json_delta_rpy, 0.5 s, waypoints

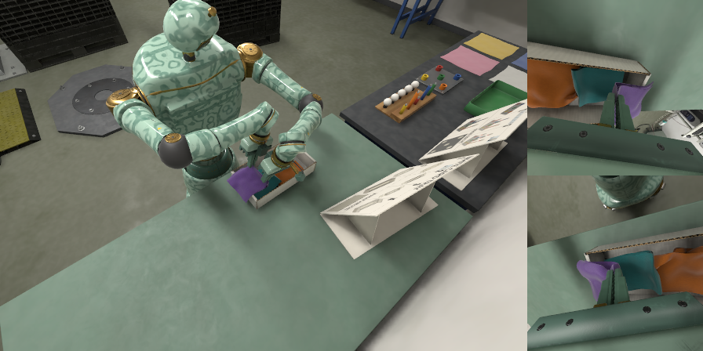R 412 27 101, -1 -28 -96, -1 96 -28, 2. L 500 30 103, -24 -27 -93, 2 -96 27, 5. Base. Camera 876 -268 818, -45 34 -82, 60 80 0

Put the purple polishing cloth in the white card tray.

{"right": {"position": {"x": -0.1, "y": 33.9, "z": -18.9}, "rotation": {"roll": -5.0, "pitch": -0.3, "yaw": 0.4}}, "left": {"position": {"x": -0.5, "y": 35.1, "z": -19.1}, "rotation": {"roll": -5.5, "pitch": 0.2, "yaw": 0.0}, "grip": 0.00}, "base": {"forward": 0.1, "left": 0.4, "turn_left": 0.0}}
